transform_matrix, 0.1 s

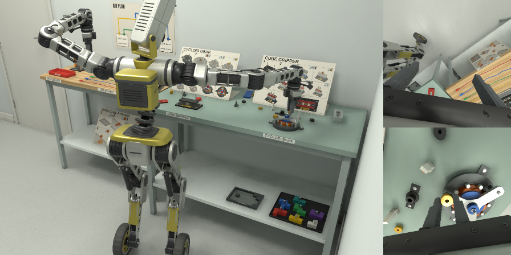R 303 -705 70, 0 0 -100, -93 -37 0, 24. L 285 425 317, 0 0 -100, 91 41 0, 110. Base. Camera -1472 -602 778, 88 22 -43, 24 -97 0
right matrix: 0.369 -0.929 -0.003 0.303 -0.929 -0.369 0.005 -0.705 -0.006 0.001 -1.000 0.070; gripper: 0.024
left matrix: -0.414 0.910 0.001 0.285 0.910 0.414 0.001 0.425 0.001 0.002 -1.000 0.317; gripper: 0.110
base: 0.000 0.000 0.000

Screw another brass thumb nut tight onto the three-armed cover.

right matrix: -0.136 -0.991 -0.002 0.303 -0.991 0.136 -0.003 -0.706 0.003 0.002 -1.000 0.070; gripper: 0.000
left matrix: -0.414 0.910 0.001 0.285 0.910 0.414 0.002 0.425 0.001 0.002 -1.000 0.317
